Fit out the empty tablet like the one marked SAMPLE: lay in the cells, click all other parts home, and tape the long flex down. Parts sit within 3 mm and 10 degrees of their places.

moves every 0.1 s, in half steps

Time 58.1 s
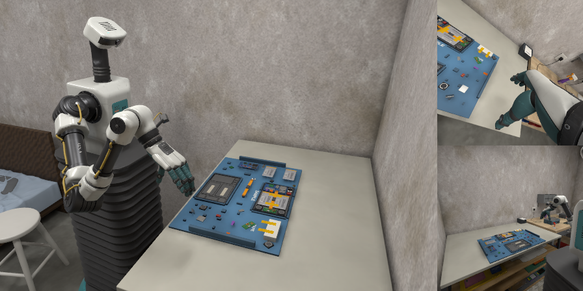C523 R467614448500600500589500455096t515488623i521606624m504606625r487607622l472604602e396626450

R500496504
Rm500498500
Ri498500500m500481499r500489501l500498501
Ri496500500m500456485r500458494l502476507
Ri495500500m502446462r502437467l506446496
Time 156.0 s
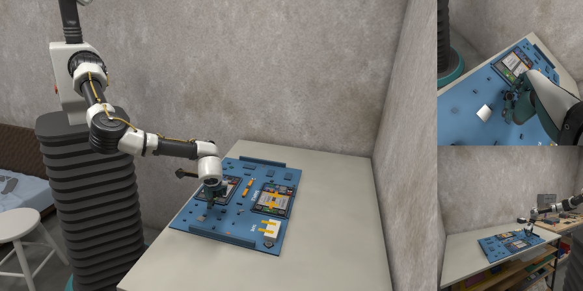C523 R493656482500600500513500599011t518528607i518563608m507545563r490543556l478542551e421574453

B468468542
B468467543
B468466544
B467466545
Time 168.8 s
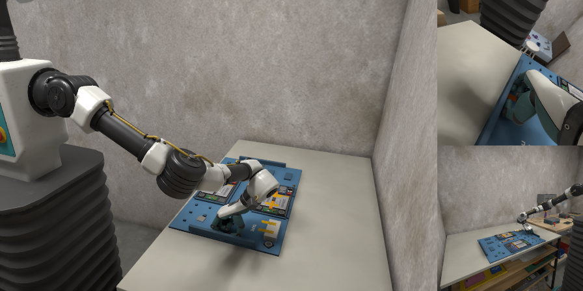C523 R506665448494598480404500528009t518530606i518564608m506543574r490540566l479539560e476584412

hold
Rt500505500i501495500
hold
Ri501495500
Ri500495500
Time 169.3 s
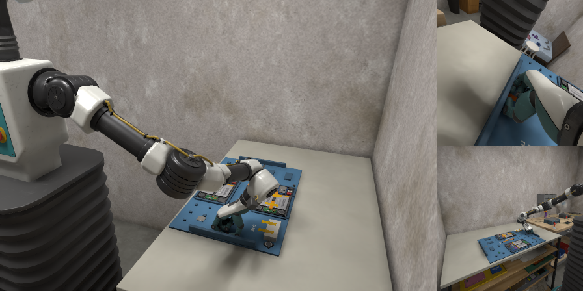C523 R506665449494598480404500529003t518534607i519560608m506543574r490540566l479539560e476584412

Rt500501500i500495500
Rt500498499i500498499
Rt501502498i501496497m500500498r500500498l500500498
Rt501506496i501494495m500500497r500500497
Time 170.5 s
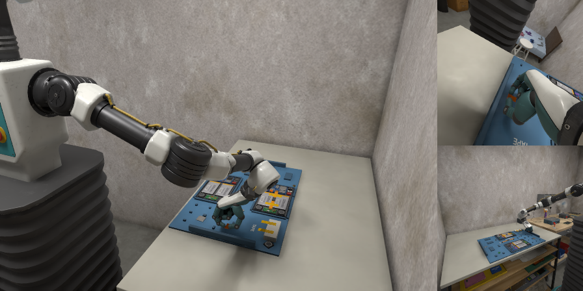C523 R506657452492598481408501540003t518533607i518558609m506544565r490540558l479540553e480574409

R497492554500556500500m500501498l500501498
R496496564500568500500r499501499
R494496570500574500500m500501499l500501499
R493496572502578500500t501507496i501493496r500502499
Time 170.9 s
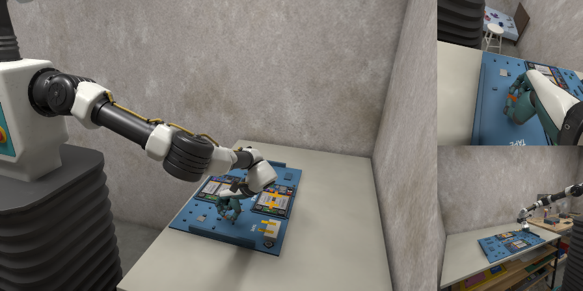C523 R505657465484598486436501577003t517533607i518558609m506545563r490541556l478541551e481570408

R493496572502578500500t501508496i501492495
R495496572502578498500i502492495
R494496568500572498500
R494498560500564498500
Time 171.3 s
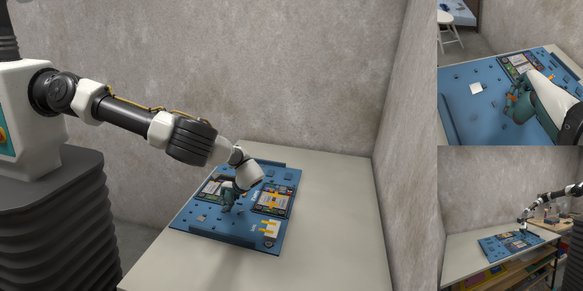C523 R504657479479598495483501599003t517533607i519558608m506545563r490543556l478542551e483561407

R495498554500558498500
R495498548502550498500
R495496540502542500500
R494498534502536500500
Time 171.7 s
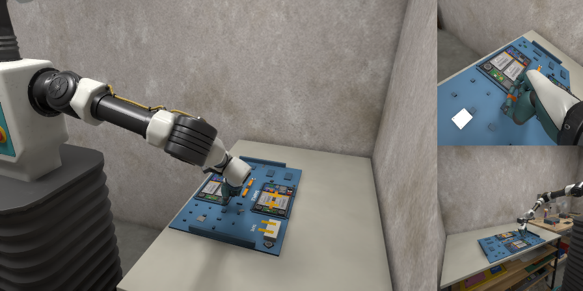C523 R504657488479598503516501599003t517533607i519558608m506545563r490543556l478542551e483560406

R494498534500534500500
R492496536500536500500
R493496540500542498500
R493496544500546498500
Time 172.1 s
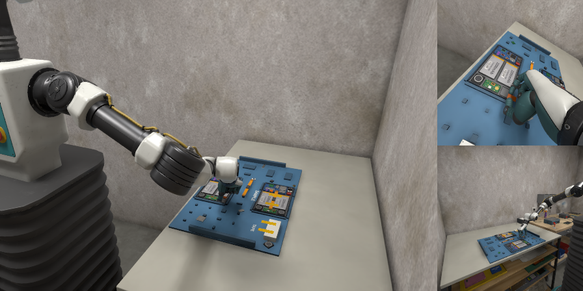C523 R503657495481598508541501591003t517533607i519558608m506545563r490543556l478542551e476574401

R495498548500550498500
R494498558500560498500
R494498566500570498500
R493498574500576498500
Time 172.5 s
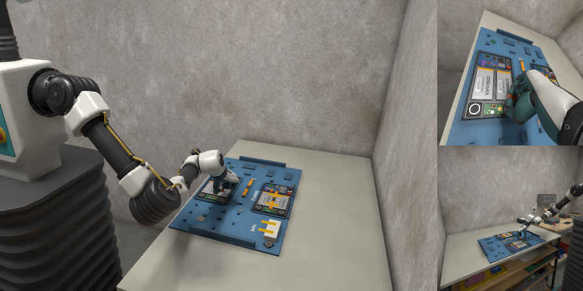C523 R502657507486598516575500566003t517533607i519558608m506545563r490543556l478542551e460600407

R493498576500578498500
R493498576500578498500
R491498574498578498500
R491500574498578500500
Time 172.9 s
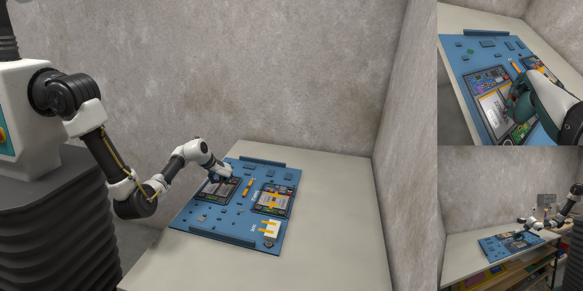C523 R501657522496598521598500518003t517533607i519558608m506545563r490543556l478542551e439620435

R491502572498574500500
R492506566498568498500
R494512556498558498500
R495514540500542498500
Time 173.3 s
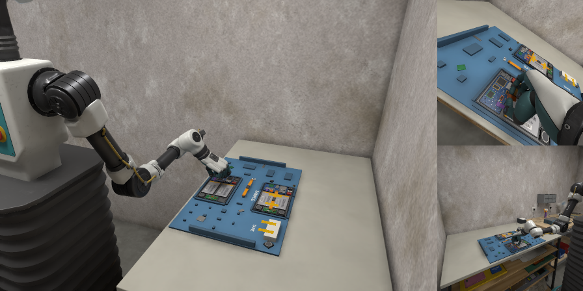C523 R500659535505598520596500473003t517533607i519558608m506545563r490543556l478542551e429620462

R496512526500528498500
R495508510500514500500t502509496
R498500502500506500500
hold
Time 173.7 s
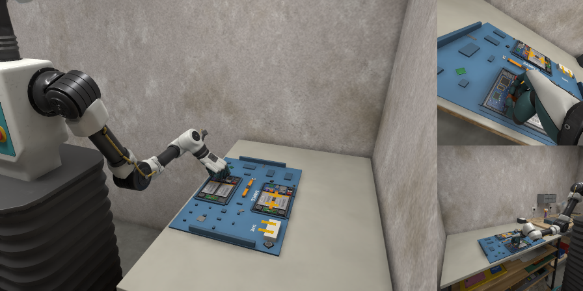C523 R500660537507598519593500464003t518533607i519558608m506545563r490543556l478542551e428618469

R498496500
hold
hold
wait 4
R498502498
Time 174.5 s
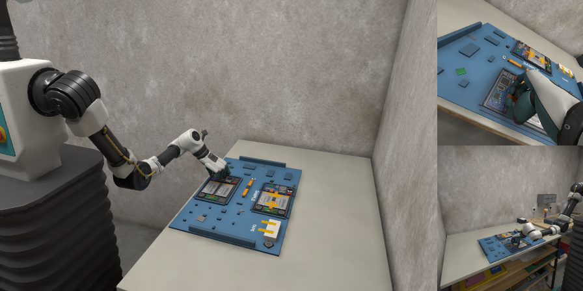C523 R500661537507598519593500464003t518533607i519558608m506545563r490543556l478542551e428618469

R498506496
R498508496
R498506498
hold
